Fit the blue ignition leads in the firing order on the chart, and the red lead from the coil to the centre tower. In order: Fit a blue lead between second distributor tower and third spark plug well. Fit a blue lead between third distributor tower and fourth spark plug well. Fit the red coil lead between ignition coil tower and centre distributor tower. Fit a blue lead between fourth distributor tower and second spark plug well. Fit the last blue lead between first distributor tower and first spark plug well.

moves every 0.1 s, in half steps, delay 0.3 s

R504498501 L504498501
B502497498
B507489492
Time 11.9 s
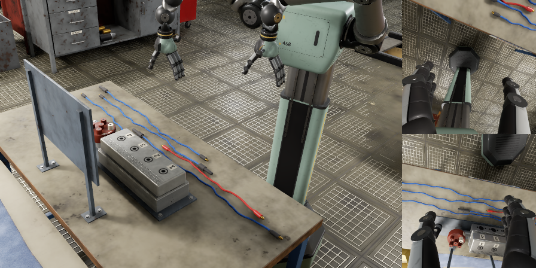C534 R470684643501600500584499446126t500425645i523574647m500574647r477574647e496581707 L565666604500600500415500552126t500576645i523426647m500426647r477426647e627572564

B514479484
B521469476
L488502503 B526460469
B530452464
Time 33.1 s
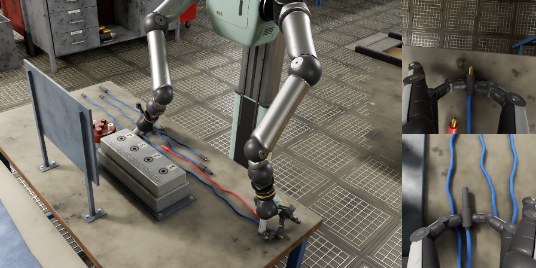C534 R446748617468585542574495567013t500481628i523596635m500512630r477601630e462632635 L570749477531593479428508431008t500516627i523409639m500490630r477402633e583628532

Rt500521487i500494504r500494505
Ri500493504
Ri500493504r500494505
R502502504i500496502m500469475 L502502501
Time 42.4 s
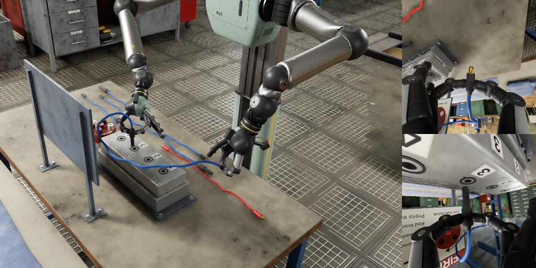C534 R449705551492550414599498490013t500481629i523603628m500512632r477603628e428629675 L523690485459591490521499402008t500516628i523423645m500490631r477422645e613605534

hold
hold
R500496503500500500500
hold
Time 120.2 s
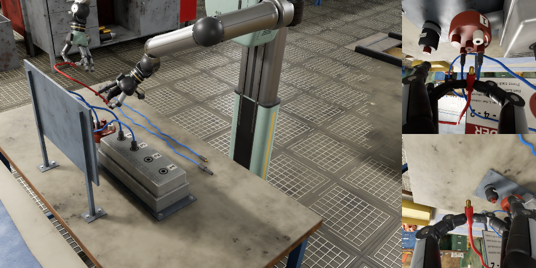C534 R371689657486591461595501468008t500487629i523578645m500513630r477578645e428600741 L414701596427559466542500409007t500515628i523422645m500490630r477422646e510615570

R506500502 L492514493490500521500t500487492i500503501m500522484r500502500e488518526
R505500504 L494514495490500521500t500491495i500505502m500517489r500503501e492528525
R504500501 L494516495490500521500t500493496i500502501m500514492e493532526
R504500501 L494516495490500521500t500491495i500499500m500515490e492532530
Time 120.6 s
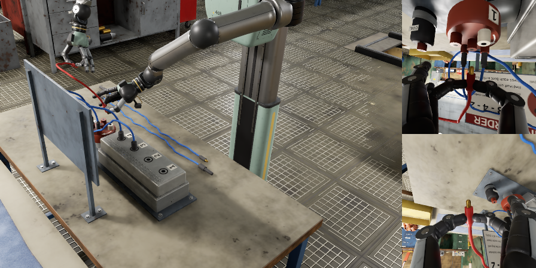C534 R371690658485591461594501467008t500487629i523578645m500513630r477578645e428601742 L411705595418543461543500410007t500515628i523423645m500490630r477422646e508619575

R504500501498502499500 L492516493490500521500t500492496m500514492r500499499e495536530
R504498501 L494512495493500518500i500498499m500514491r500498499e495534530
R504498501499500502500 L495508496494502513500e495526527
L500504497495502509500i500499499
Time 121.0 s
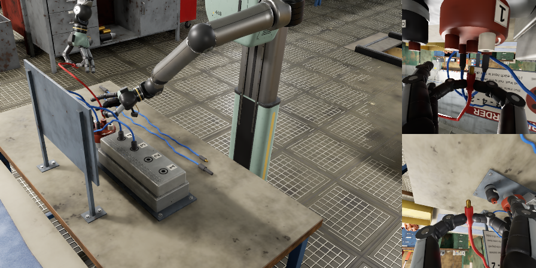C534 R372690658485591461594501467008t500487629i523578645m500513630r477578645e428602743 L409708594413527459543500410008t500516628i523425646m500490630r477425646e506626581

hold
hold
hold
hold
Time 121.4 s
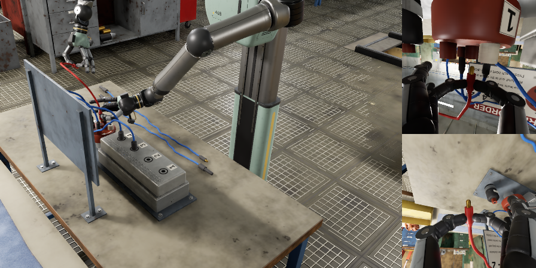C534 R372691658485590460594501466008t500487629i523578645m500513630r477578645e429602743 L407710593411517458542500409008t500516628i523424645m500490630r477423646e506629584

hold
R504496501 L506498500
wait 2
R504496498
hold
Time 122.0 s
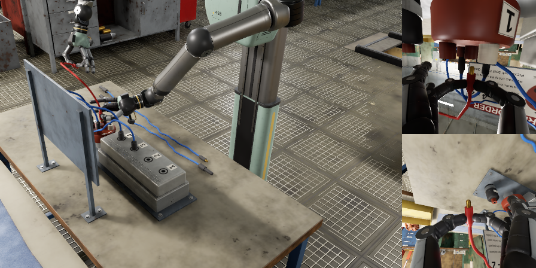C534 R372690658485590460594501466008t500487629i523578645m500513630r477578645e429602743 L408710593411517458542500409008t500516628i523423645m500490630r477423645e506628584

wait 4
L502500501502500501500
L500504500502500504500
L499506502e506524505
L500504503500500503500e508526499
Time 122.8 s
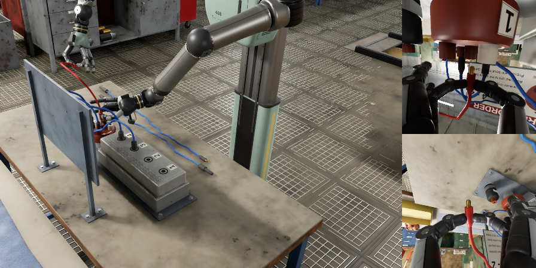C534 R372690658485590460594501466008t500487629i523578645m500513630r477578645e429601743 L408710593411517459542500409008t500516628i523423645m500490630r477423646e506629584

hold
hold
hold
hold
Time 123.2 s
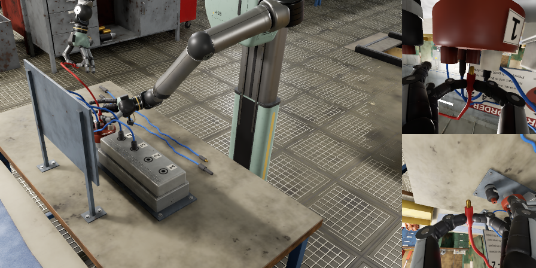C534 R372690658485590460594501466008t500487629i523578645m500513630r477578645e429602743 L407711593410516458542501409008t500516628i523423645m500490630r477423645e507632584

hold
L503498500
hold
L503500500
L503506503e505518504
L503510503e506528505
L503510500499500502500e509526505
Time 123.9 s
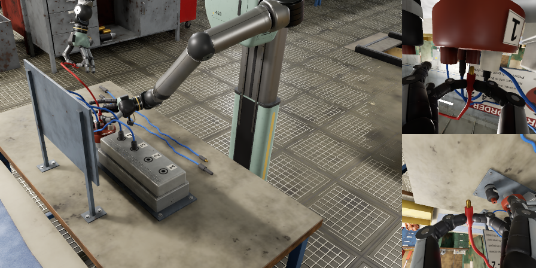C534 R372690658485590460594501466008t500487629i523578645m500513630r477578645e429602743 L407712593410516459542501409008t500516628i523423645m500490630r477423645e507632584

L503506500
hold
Lt500489494i500499500m500517489r500499500
Lt500488493m500519486
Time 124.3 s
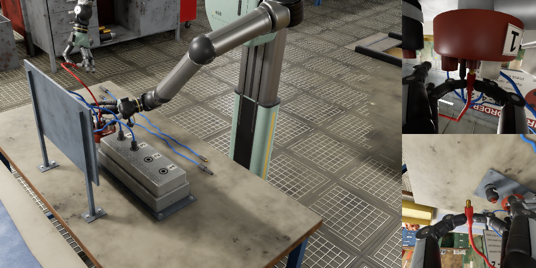C534 R372690658485590460594501466008t500487629i523578645m500513630r477578645e429601743 L407714593410515458542501409008t500516628i523423645m500490630r477423645e508636585

Lt500486491m500522483
L504502501t500483489m500525480
L504502501503500500500t500482488m500527478
L504504501506500500500e505514497
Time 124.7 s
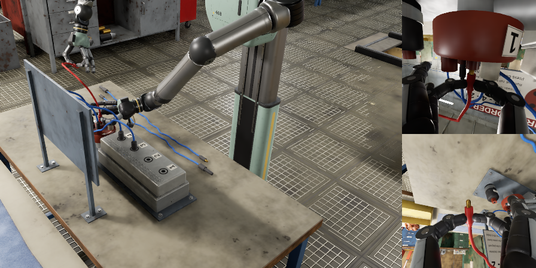C534 R372690658485590460594501466008t500487629i523578645m500513630r477578645e429602743 L407714594410515458542501409008t500516628i523422645m500490630r477422645e508636585

L503510503e511522499
L505516504e512526505
L503516503
L505520504
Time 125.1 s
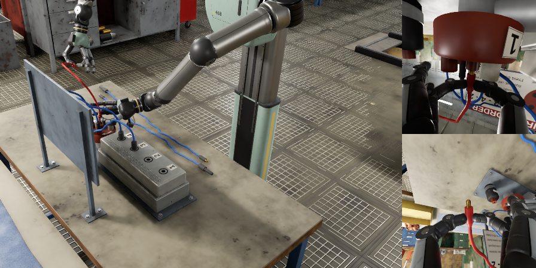C534 R372690658485590460594501466008t500487629i523578645m500513630r477578645e429602743 L407715593410516458542503410007t500515628i523422645m500490630r477422645e509638584

L505522504
L505522504e511528509
L505518504
hold
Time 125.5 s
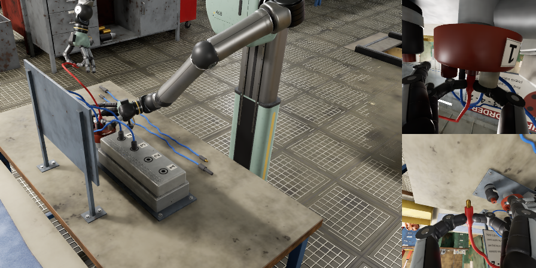C534 R372690658485590460594501466008t500487629i523578645m500513630r477578645e428602743 L407716593410516458543503410007t500515627i523422645m500490630r477422645e510641585

hold
L503512503
L503504503
L503500503e507508495
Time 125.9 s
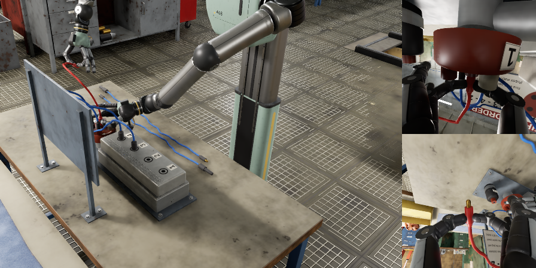C534 R372690658485590460594501466008t500487629i523578645m500513630r477578645e428601743 L407716593410516458543503410007t500515627i523422645m500490630r477422645e511642585

L502496501e510510495
L502494501
hold
hold
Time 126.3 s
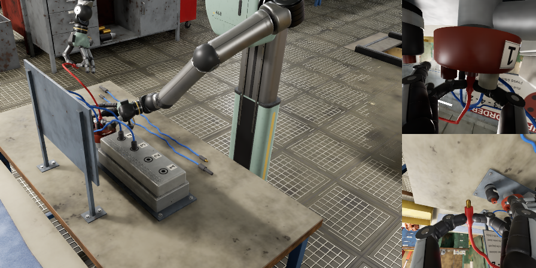C534 R372690658485590460594501466008t500487629i523578645m500513630r477578645e428602743 L407716593411517459542503409007t500515627i523422645m500490630r477422645e512643583

L502498501502500501500t500486492m500522485
Lt500495498m500509496
Lt500501500m500501500e506514502
L504498501m500500499
L514494505t500500499m500500499e508510494
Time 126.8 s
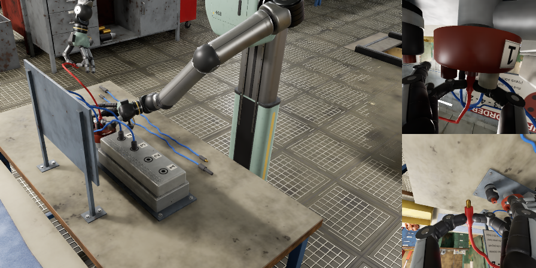C534 R372690658485590460594501466008t500487629i523578645m500513630r477578645e429601743 L407716593410516459542503409007t500515628i523422645m500490630r477422645e512643583

L526486512t500500499m500500499e510506485
L541476517t500502499m500498499e508496478
R507496498 L550466519t500505500i500489494m500492500r500489494e508490475
R515502486495502503500 L558452522500502497500t500504501i500484491r500483490e505474467
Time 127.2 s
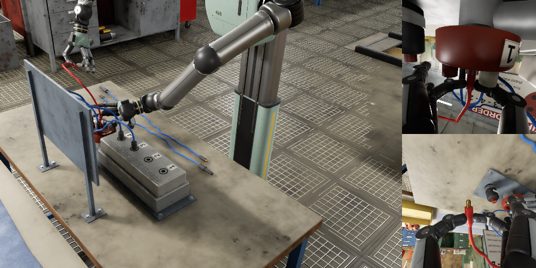C534 R372690658485590460594501466008t500487629i523578645m500513630r477578645e429601743 L408716594410517459542503409010t500517628i523422645m500489630r477422645e514644581

R523508470489502504500 L565446517501504493500t500502501i500482489r500482488
R532514457485504505500 L567462502503510484500t500500501i500486490m500498501r500487491
R540520445481504507500 L566486488504516474500i500491493m500499501r500491493
R548524433475504510500 L560500480504520469500i500494495r500494495
